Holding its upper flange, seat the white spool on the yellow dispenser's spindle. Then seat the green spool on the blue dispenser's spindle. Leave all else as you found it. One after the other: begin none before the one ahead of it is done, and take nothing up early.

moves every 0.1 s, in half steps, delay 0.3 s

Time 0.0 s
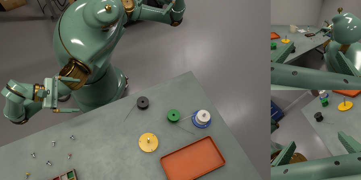C563 R436685340585550515504523403110e355723334 L509661427445507417416495555110e548728484

hold
R498494502e488490515 L498494502e498492516
R496480501e471468536 L494480503e492472543
R494464503498500498500e462444545 L491462505498500498500e484454556
R494452503e460432539 L493450505e480440556
R496448501e466424530 L498446502e481436548
R498452500e471432522 L500452500e481442538
R500456500e475438519 L500458500e480450532
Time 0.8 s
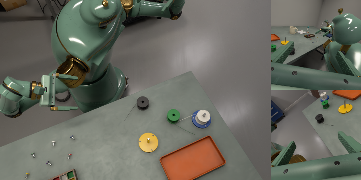C563 R435680340586549515504522403110e350716340 L507655428445507417417496555110e546722491

R500460500e476440517 L500462500e480454528
R500462500e477440517 L502464500e480454528
R500466500e477440517 L504466499e480454528
R502474498500502500500e477442521 L506474497e476460529
R504488499e481456522 L504490499502500500500e482476526
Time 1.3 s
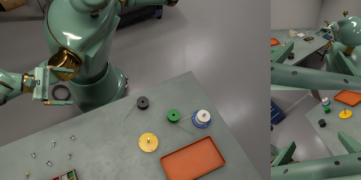C563 R435667340586549515504522403110e342696346 L507643428445507417417496555110e541706501

R502498498500500500500e492480513 Le492492515
hold
hold
hold
R515500496e512500473
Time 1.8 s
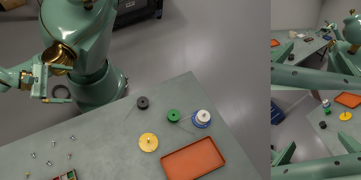C563 R436663340585550515504523403110e337684350 L509639427445508417417495555110e536698508

R538504485498500502497e521492446 L500498500
R562506474495500503500e528472431
R579508468495500503500e537454424
R591510466494500503500e547446418
R596512465494500503495e560448417
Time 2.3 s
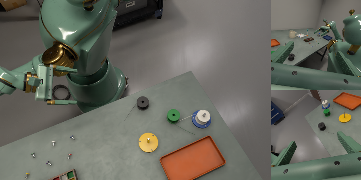C563 R442664337585551515504522402107e339683345 L509639427445508417417495555110e537697508

R597514467492500503500e574460415
R599516469492502503500e586474415
R599518473494502503500e596490418
R598520477494500503496e603508423
R600522479492500503500
